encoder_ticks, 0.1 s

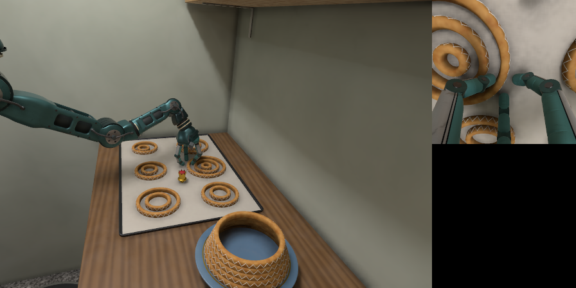R joints 6 51 57 -33 -84 -127, 659 -117 19, 1 0 -100, -47 88 0, 32, tips 0 -25 153, 21 12 152, -21 12 152. Torso joints 612. Base. Camera -3 -859 583, 68 60 -43, 68 -73 7
2112,2632,2697,1676,1089,602,32,0,-25,153,21,12,152,-21,12,152,612,0,0,2048

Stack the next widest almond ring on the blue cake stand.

2112,2632,2697,1676,1089,602,27,0,-21,153,18,11,152,-18,11,152,612,0,0,2048
